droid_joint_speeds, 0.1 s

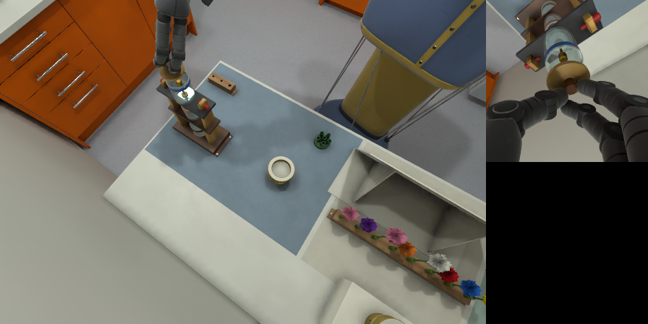R joints 132 54 -118 119 -71 -2 87, 774 -326 366, 49 1 -87, 35 91 21, 0, tips 0 -10 176, 15 21 178, -15 3 176. Torso joints 631. Base. Camera 885 101 782, -18 -27 -94, -76 65 -4

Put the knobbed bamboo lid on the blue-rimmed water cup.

[0.00, 0.00, 0.00, 0.01, -0.02, 0.01, 0.01, 1.00, 0.000, -0.032, 0.017, 0.000, 0.022, 0.013, 0.000, 0.016, 0.011, 0.000, 0.000, 0.000, 0.00]
